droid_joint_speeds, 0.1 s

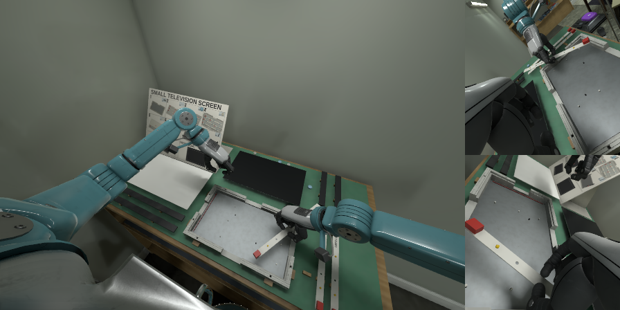R joints 76 32 -103 105 61 -38 23, 394 -24 52, -14 2 -99, 48 88 -5, 4, tips 18 32 107, 18 60 108, 6 43 65. L joints 39 42 -25 91 86 -87 -61, 464 247 128, 1 -5 -100, -10 99 -5, 11, tips 18 -28 106, 18 -66 108, 6 -43 74. Torso joints 358. Base. Head 25 44. Camera 126 35 598, 65 31 -69, 43 -90 0

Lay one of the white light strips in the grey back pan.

[-0.51, -0.54, 0.44, -0.02, -1.43, -0.92, 1.82, 1.00, 0.000, 0.000, 0.000, 0.000, 0.000, 0.000, 0.000, 0.010, -0.016, -0.01, 0.00, 0.00, 0.00, 0.00, 0.00, 0.00, 0.88, 0.000, 0.000, 0.000, 0.000, 0.000, 0.000, 0.000, 0.000, 0.000, 0.002, 0.000, 0.000, 0.00, 0.00, 0.00]
